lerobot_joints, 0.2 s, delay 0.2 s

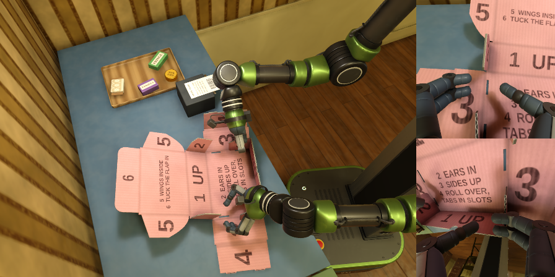R joints -1 12 84 59 -99 105, 502 -75 74, -20 30 -93, -5 -95 -30, 20, tips 0 -19 129, 12 17 129, -12 18 131. L joints -4 -7 95 49 -50 58, 578 128 41, 73 2 -69, 2 -100 0, 44, tips 0 31 129, 12 -30 131, -12 -30 131. Torso joints 639. Base. Camera 623 395 921, -1 -52 -86, -100 8 -3
{"right_j1.pos": -1.4, "right_j2.pos": 12.4, "right_j3.pos": 83.7, "right_j4.pos": 58.8, "right_j5.pos": -98.9, "right_j6.pos": 105.4, "right_grip.pos": 16, "right_thumb_x.pos": 0.0, "right_thumb_y.pos": -19.0, "right_thumb_z.pos": 128.9, "right_index_x.pos": 11.5, "right_index_y.pos": 17.2, "right_index_z.pos": 129.3, "right_middle_x.pos": -11.5, "right_middle_y.pos": 18.1, "right_middle_z.pos": 130.7, "left_j1.pos": -4.4, "left_j2.pos": -6.8, "left_j3.pos": 94.8, "left_j4.pos": 49.3, "left_j5.pos": -50.5, "left_j6.pos": 58.4, "left_grip.pos": 35, "left_thumb_x.pos": 0.0, "left_thumb_y.pos": 30.9, "left_thumb_z.pos": 129.5, "left_index_x.pos": 11.5, "left_index_y.pos": -29.9, "left_index_z.pos": 130.8, "left_middle_x.pos": -11.5, "left_middle_y.pos": -30.2, "left_middle_z.pos": 131.0, "t1.pos": 639.0, "forward.pos": 0.0, "left.pos": 0.0, "turn_left.pos": 0.0}

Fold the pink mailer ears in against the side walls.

{"right_j1.pos": -1.2, "right_j2.pos": 12.5, "right_j3.pos": 82.4, "right_j4.pos": 59.4, "right_j5.pos": -98.6, "right_j6.pos": 104.8, "right_grip.pos": 18, "right_thumb_x.pos": 0.0, "right_thumb_y.pos": -19.1, "right_thumb_z.pos": 128.9, "right_index_x.pos": 11.5, "right_index_y.pos": 22.2, "right_index_z.pos": 134.3, "right_middle_x.pos": -11.5, "right_middle_y.pos": 18.0, "right_middle_z.pos": 130.8, "left_j1.pos": -4.2, "left_j2.pos": -5.0, "left_j3.pos": 87.6, "left_j4.pos": 53.8, "left_j5.pos": -46.5, "left_j6.pos": 51.2, "left_grip.pos": 35, "left_thumb_x.pos": 0.0, "left_thumb_y.pos": 31.3, "left_thumb_z.pos": 129.0, "left_index_x.pos": 11.5, "left_index_y.pos": -29.4, "left_index_z.pos": 130.8, "left_middle_x.pos": -11.5, "left_middle_y.pos": -30.1, "left_middle_z.pos": 131.1, "t1.pos": 638.5, "forward.pos": 0.0, "left.pos": 0.1, "turn_left.pos": 0.0}
